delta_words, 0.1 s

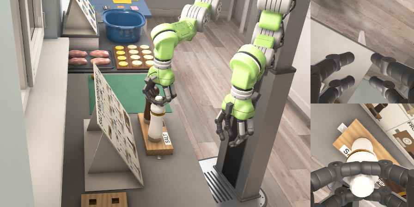R 66 698 1166, 0 100 0, -84 0 55, 0, tips 18 -6 129, 18 4 129, -18 5 129, -18 -4 129. L 283 658 925, 0 100 0, 60 0 -80, 21, tips 18 18 147, 18 -18 147, -18 -18 146, -18 18 147. Base. Camera 887, 4 51 86, 100 -8 0

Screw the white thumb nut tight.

R up 1 near 1 cw 30t500506497i500491495m500490494r500510494 L right 0 open 1t500500500i500500499m500501500r500500500 B500500500
